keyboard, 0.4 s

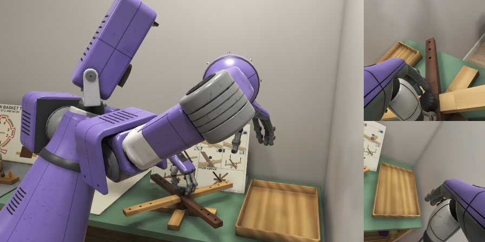R 182 318 935, 0 100 0, 76 0 65, 96, tips 15 -12 123, 21 106 124, 4 106 125, -13 107 122. L 1 603 1252, -1 100 1, -79 -1 62, 40, tips 15 -20 124, 23 -75 125, 6 -75 125, -10 -40 66. Base. Camera 699, 0 26 97, 100 0 0

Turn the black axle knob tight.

L> f1 s1 q29
